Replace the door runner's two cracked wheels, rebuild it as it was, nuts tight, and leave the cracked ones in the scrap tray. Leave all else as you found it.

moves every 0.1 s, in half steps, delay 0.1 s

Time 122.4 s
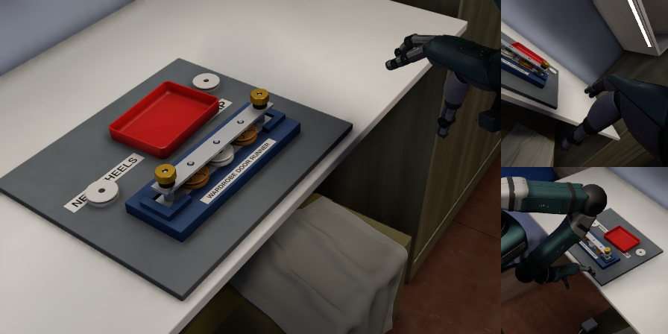C540 R552632441470588537452453574096t515488623i521606624m504606625e548536453

hold
B500500503
B500500511
B500500522
B500500534
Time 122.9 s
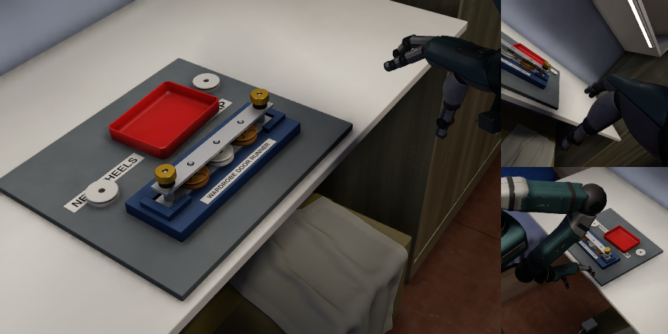C540 R550632439469588536450453572096t515488623i521606624m504606625e546536451

B500500544
B500500554
R498500498 B500500562
B500500570
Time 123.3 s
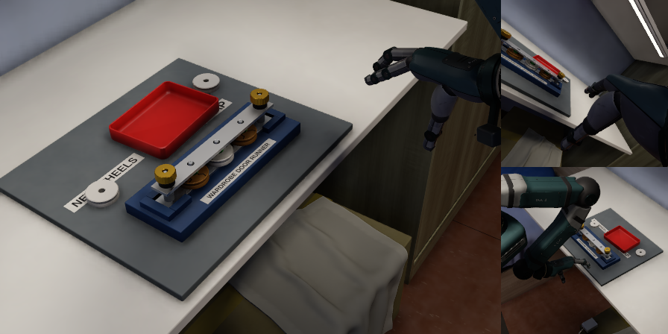C540 R543632431465588532441453566096t515488623i521606624m504606625e539536445

B500500576
R500500500500500500500 B500500580
B500500583
B500500584
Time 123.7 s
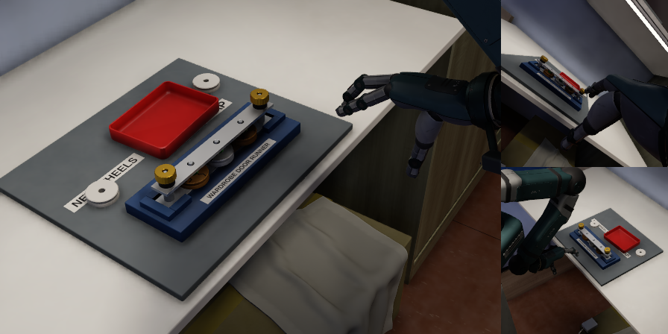C540 R534632415459588524428453551096t515488623i521606624m504606625e527536428

B500500584
B500500582
B500500579
B500500574
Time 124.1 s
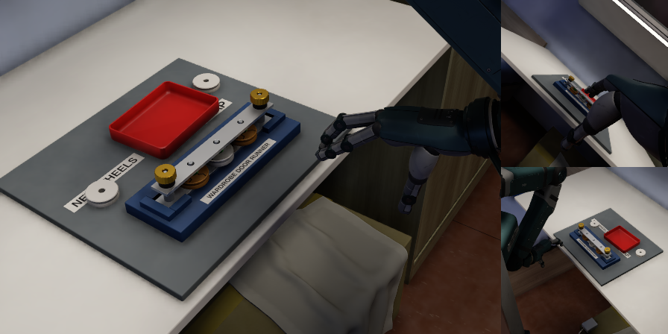C540 R528632396455588513418453533096t515488623i521606624m504606625e518536407

B500500567
B500500559
B500500550
B500500540
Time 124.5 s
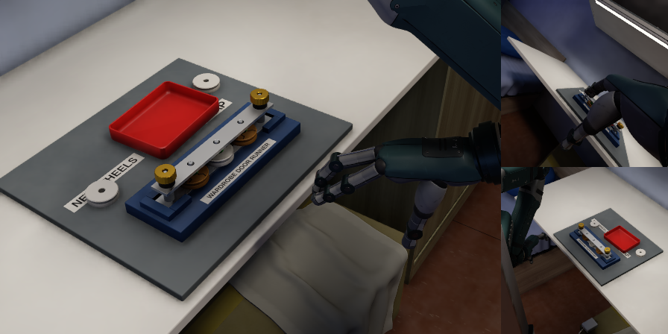C540 R526632381453588505414453517096t515488623i521606624m504606625e515536389

B500500530
R500500502 B500500518
B502500507
B510500501
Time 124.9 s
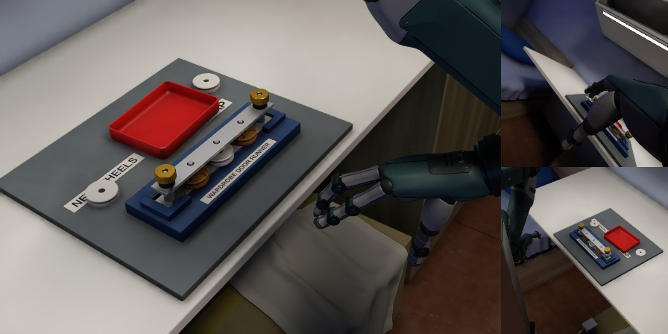C540 R526632374453588501413453511096t515488623i521606624m504606625e514536380

R500500500500500500500 B522500499
B529500499
B524500499
hold
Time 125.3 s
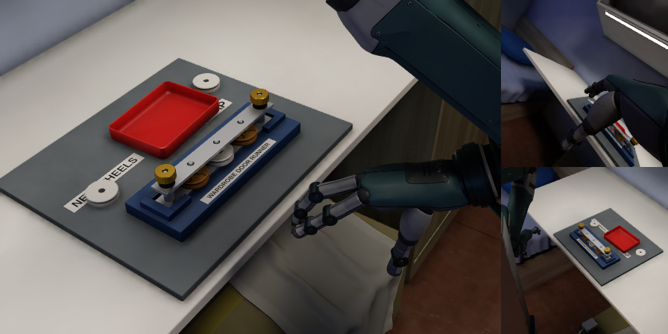C540 R518633370453588501413453511096t515488623i521606624m504606625e508536376

hold
hold
hold
R494502497
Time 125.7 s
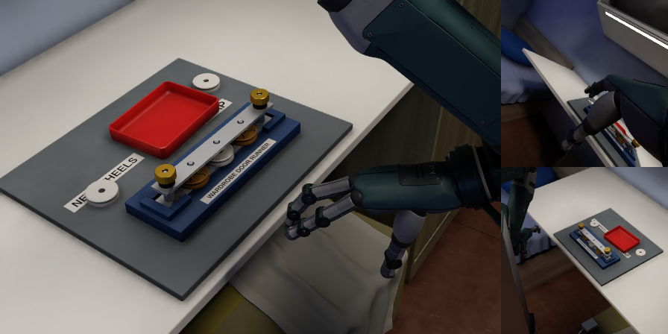C540 R518632370452588501413453511096t515488623i521606624m504606625e506536375

hold
hold
hold
hold
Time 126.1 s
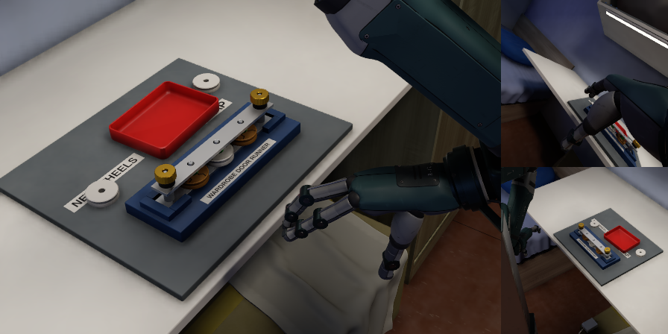C540 R518632370452588501413453511096t515488623i521606624m504606625e506536375

hold
hold
Ri501500500m501500500
Ri502500500
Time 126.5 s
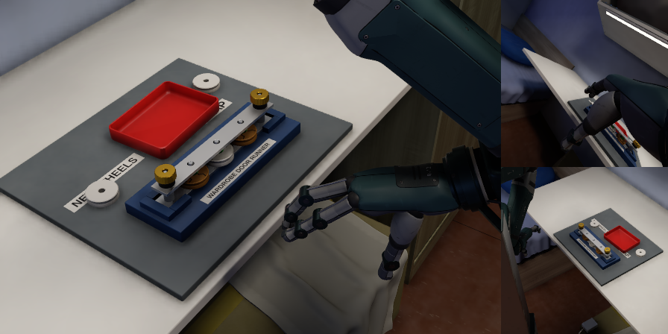C540 R517632370453588501413453511096t515488623i521606624m504606625e506536375

Rm502500500
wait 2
Ri501500500
hold
Rt500503501i501496501m500496500
R491488507498504498500t500511501i500485501m500488500
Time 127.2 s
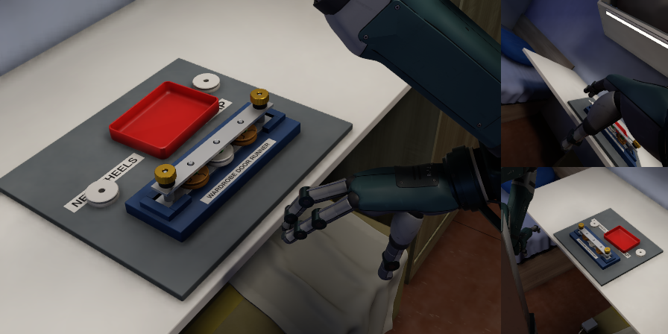C540 R517632370453588501413453511096t515488623i524605624m506606625e506536375

R479474517495510495500t500511501m500488500
R468468528491514495500t500513500i500489500m500488500
R461474533491516493500t500511500i500489500m500488500
R457480534489516492500t500512500i500488500m500488500
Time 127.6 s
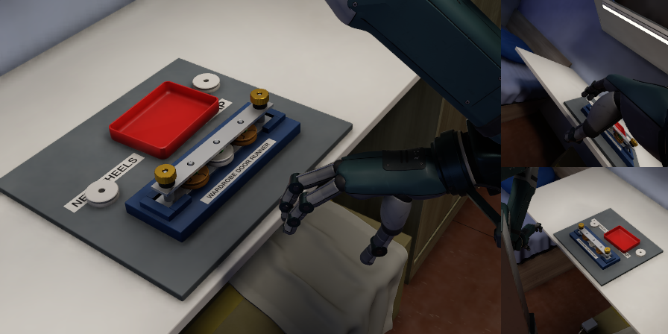C540 R514628373455589501412455517077t515500624i524590625m506594625e504528379

R457484536489516492500t500513500i500489500m500488500
R456486538487518492500t500512500m500488500
R456488538487518492500t500509500i500495500m500495500
R458490539487516492500t500502500i500496500m500495500
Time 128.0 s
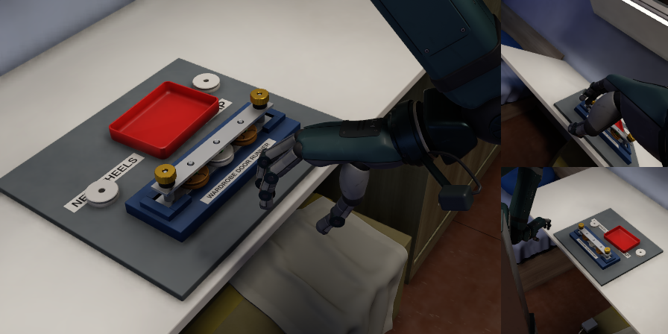C540 R504625381460592498413463533046t515516624i524578626m506577625e505511387

R456490538487516490500t500502500
R456492540487516492500t500505499i500496499m500495499
R456494540487518492500t500501500i500499500m500499500
R456496540485518492500t500501500
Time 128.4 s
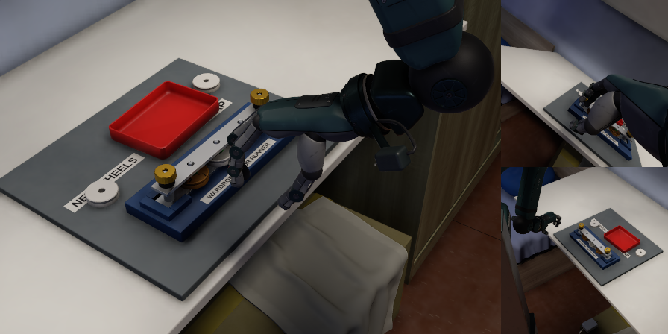C540 R496623388465593494415471545040t515519624i524574625m506574625e508502391

R454496540485516492500
R456496540487516494500
R458498541489516494500
R458500541489516494500
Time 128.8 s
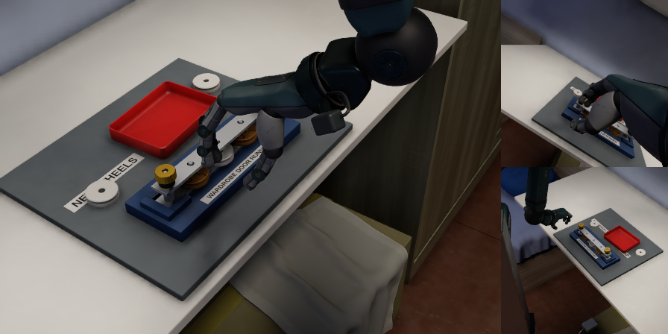C540 R486623396469594488421481558039t515520624i524574626m506574625e511492395

R456500538489514494500
R456502538489514494500
R458504539488514496500
R458506541490514497500
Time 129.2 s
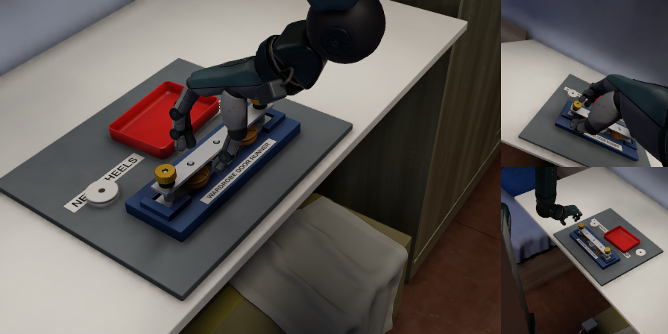C540 R479623403471594483426489566039t515520624i524574626m506574625e513490397

R458510541490512497500
R463516535492510497500
R470520528494508497500
R483516518
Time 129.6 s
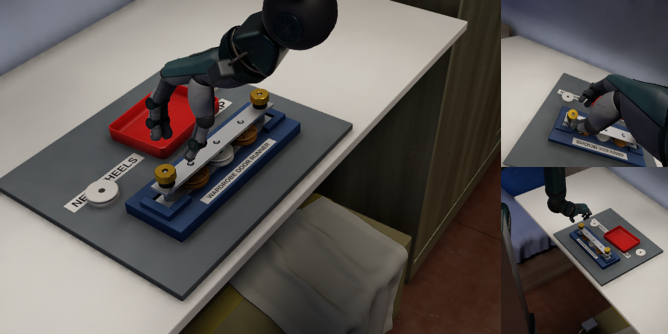C540 R470625410471593479432495573039t515520624i524574626m506574625e514491400

hold
hold
hold
R495506495
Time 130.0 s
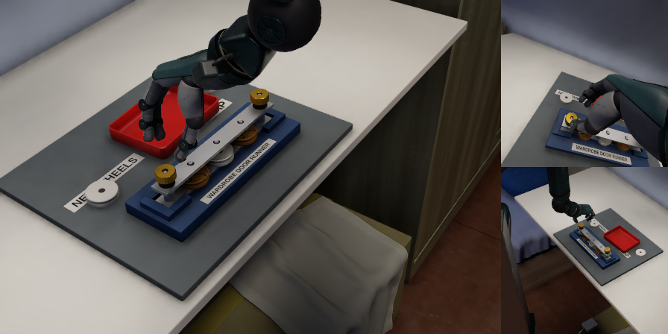C540 R468627413472593478433497574039t515520624i524574626m506574625e514493401

R491514489500498502500
R491524489
R497528494
R498520498
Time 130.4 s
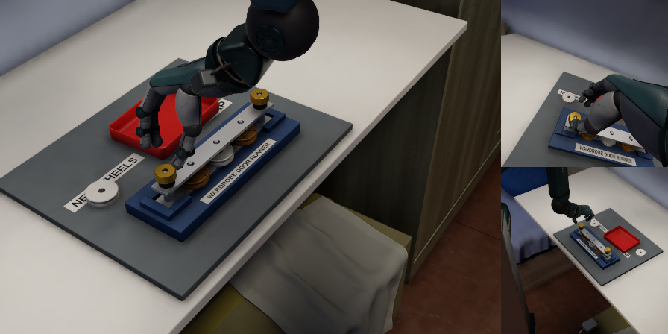C540 R466631411471593478433496574039t515520624i524574626m506574625e512497400

hold
hold
R500500500
R500502500
R500508500
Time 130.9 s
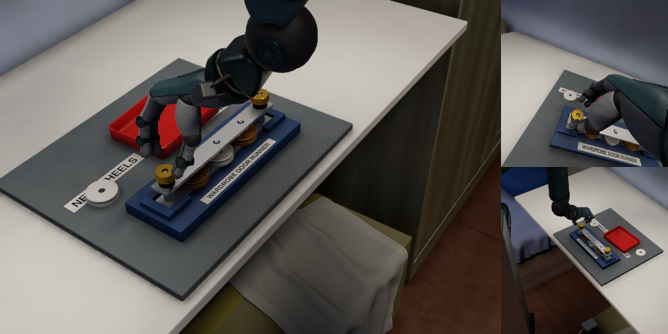C540 R466632411471593478433496574039t515520624i524574626m506574625e512498400

R498516500
R498520500500498498500
R500520500t500505500i500495500m500495500
R500514500500500500500
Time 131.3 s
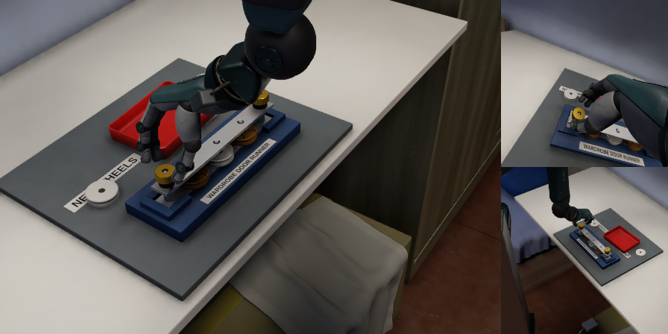C540 R466635411471593478432497574039t515520624i524574626m506574625e511501400

R502510500
R500506500t500509499i499495499m500496499
R500502500t499500500i500499500m500499500
Rt500499500
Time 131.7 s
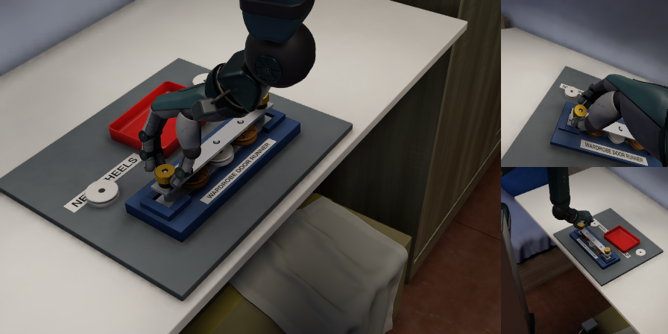C540 R466638411472593478432497574028t515526624i524568625m506568625e511503401

Rt500498500i500496500m500496500
Ri500495500
Ri500495500m500495500
Ri500499500m501500500
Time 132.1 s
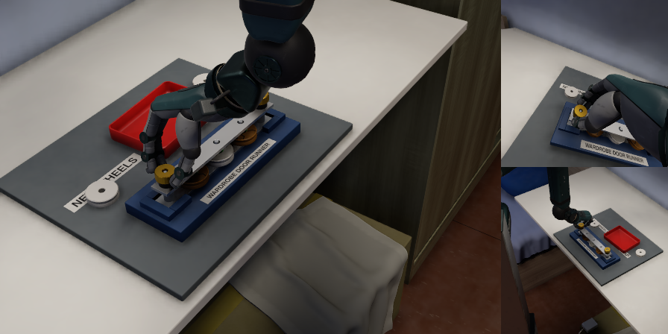C540 R466638411471593478432497574024t515525624i524564626m506564625e511503401

Rt501514497i499494498m500495498
Rt503528491i498487495m500488494
R500500498502498498500t504537485i497482493m499483492
R498498498509488493500t504535485
R496498497516476486500t504535485i497481493m499483493
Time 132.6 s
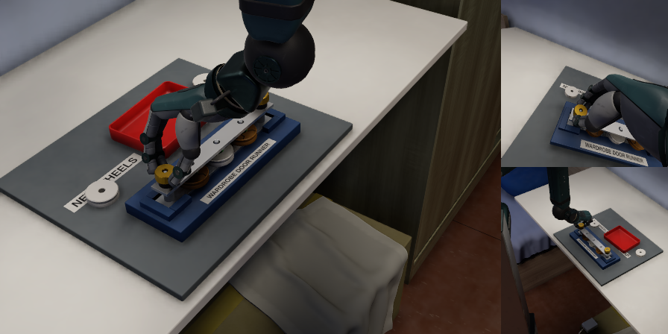C540 R466638411473594478431497573019t516529624i523563625m506563624e511503401

R496498497521470483500
R496498497521468483500m499483492
R496498497520468485500
R496500497522468487500
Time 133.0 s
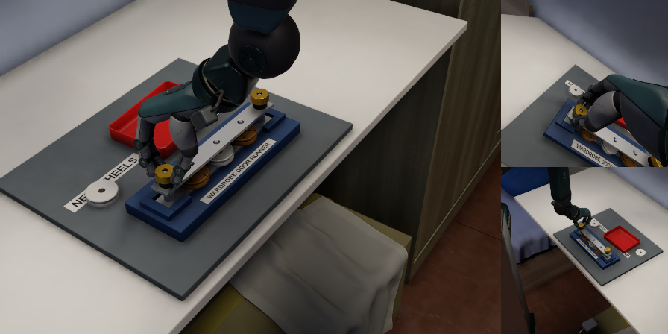C540 R466638411487598488417497556019t516529624i524563625m506563625e511501399

R496500497522468489500
R499500496522468489500
R499500496521468491500
R499500496523468493500
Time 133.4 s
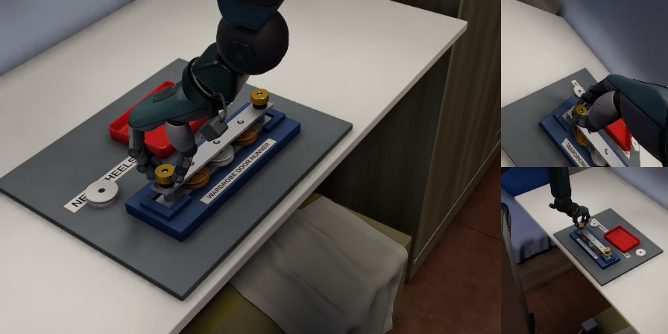C540 R466638410497600501407497535018t516529624i523562625m506563625e510499398

R501500496525466493500
R500500498525466495500
R500502498525468497500
R502502498527468498500
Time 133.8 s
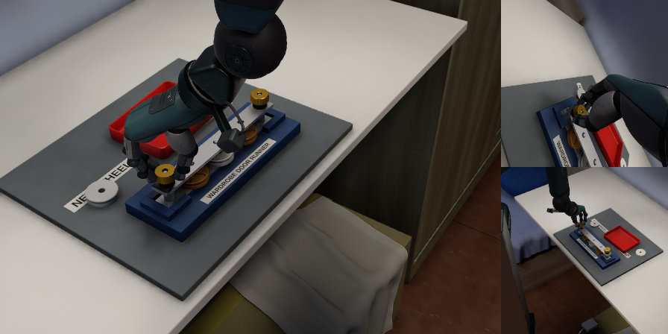C540 R466638410498598520401496509018t515529624i523562625m506563625e510499396

R502502498526468500500
R502502498526470500500t502527489i498486495m500486493
R502500500518480501500t501510498i499495499m500495498
Rt501499500i500501500m500501500
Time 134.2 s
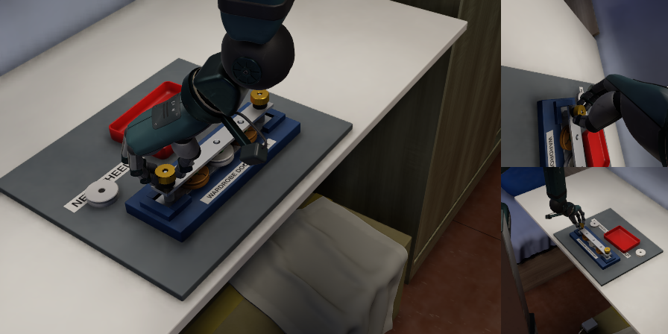C540 R466638410494594534401497490019t514528624i524561624m506563626e509500395

Rt501497500i500504501m499503500
Rt501496499i500506500m500505499
Rt501495500i500510501m500508499
Ri500509500m501506499
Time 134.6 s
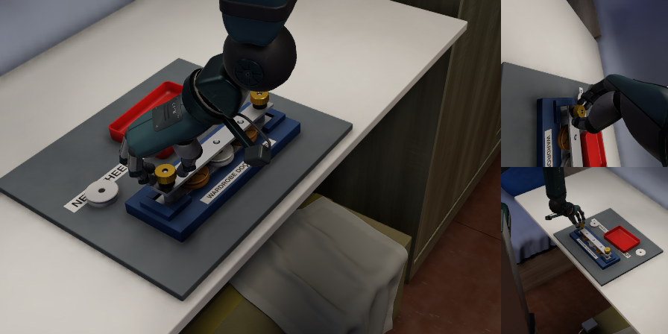C540 R466637410493593536401497489027t515524624i523566625m506567626e509500394

Rt500498501i500504501
hold
R500498500t500501500i500499500
R500496500498502500500
R500492502490512501500
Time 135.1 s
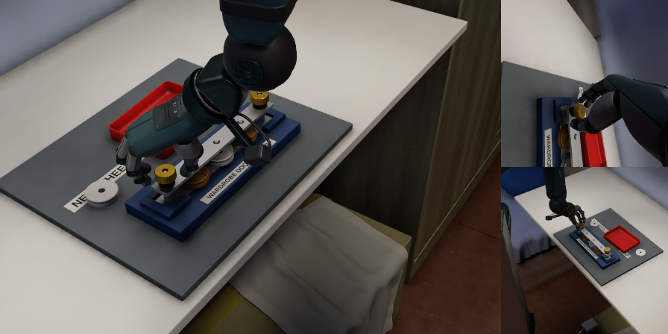C540 R466637410493593536401497489036t515521625i523572626m507572625e509500395

R499490504480524499500m500499500
R497488506474530500500
R497490504474532500500
R499490504473532502500
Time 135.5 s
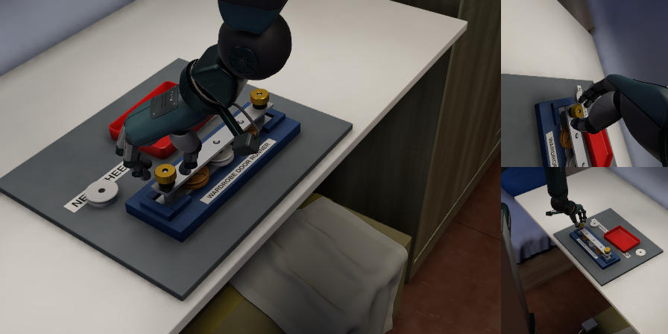C540 R466636410498597523400496506034t515522624i524572625m507571625e510497396

R494488503475532505500
R464488495475528505500
R439490487477524505500
R449494489485514504500
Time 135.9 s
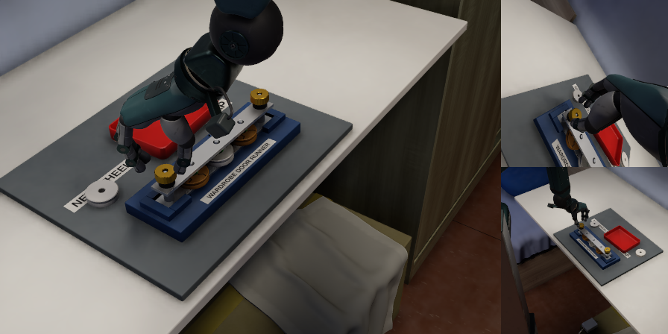C540 R461633409498600505404497527034t515522624i524572625m507571625e510496395

hold
hold
hold
hold
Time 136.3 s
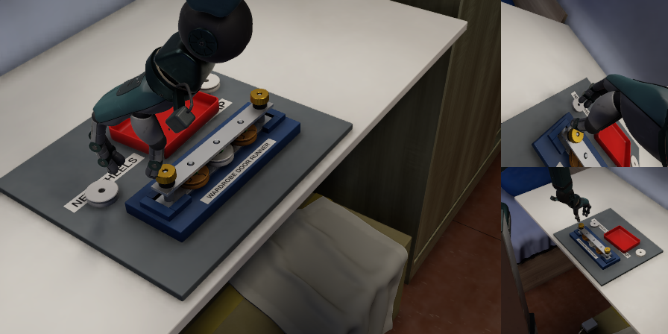C540 R457633408497600501405497532034t515522624i524572625m507571625e510497394

R510512499
R522522501500502500500
R529518508500504500500
R530508514500504500500
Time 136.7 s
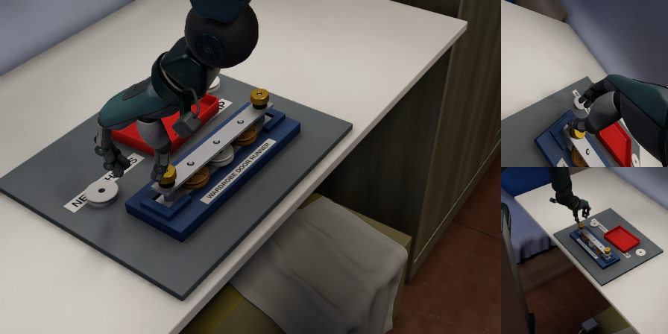C540 R459635408497600501405496532034t516523624i524572625m507571625e510498395

R527506522500506500500
R524502530500506500500t494497500
R546494531500508500500t492498500
R565488523500508500500t492500500
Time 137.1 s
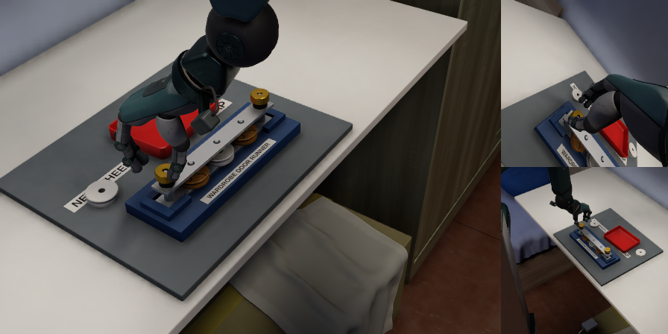C540 R464635412497600501407497536035t520522624i524572625m507571625e511498398

R545496508t498500500
R507512495t501501500
R478514481500494500500t502501500
R472510468500490498500t502501500i501499500
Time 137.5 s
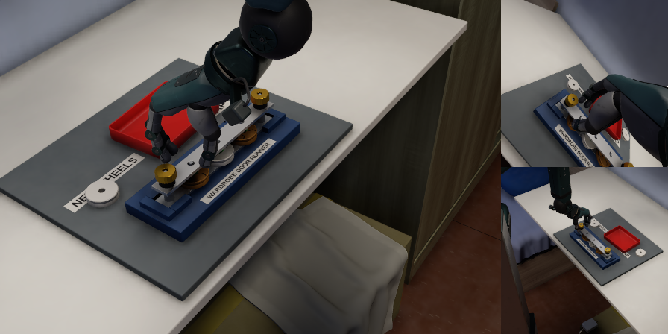C540 R472635414496600501408496540035t513522624i523572625m507571625e512497400

R478504458500488498500
R479504461500490498500
R454492479500492500500
R431482500
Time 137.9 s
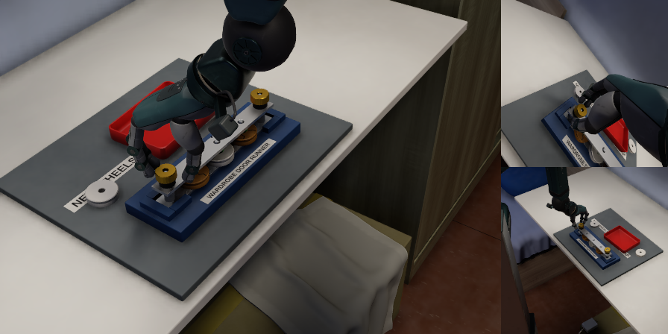C540 R467636408497600502406496534035t515522624i524571625m506572625e510497396

R451492507
R493512505
R523516505500502500500
R533514513500506500500
